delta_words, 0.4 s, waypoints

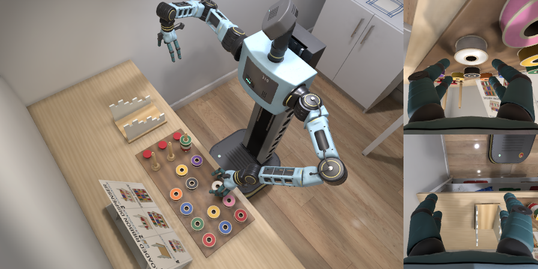R -122 1045 1122, 0 100 0, 59 0 -81, 112, tips 19 -66 131, 19 66 131, -19 66 131, -19 -66 131. L 116 1277 502, -64 77 10, -15 0 -99, 72, tips 19 44 131, 19 -44 131, -19 -44 131, -19 44 131. Base. Camera 1333, 3 86 52, 100 -4 0

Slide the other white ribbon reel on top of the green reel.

R right 0 L down 17 tipaway 0 close 1t500500500i500500500m500500500r500500500 B500500500
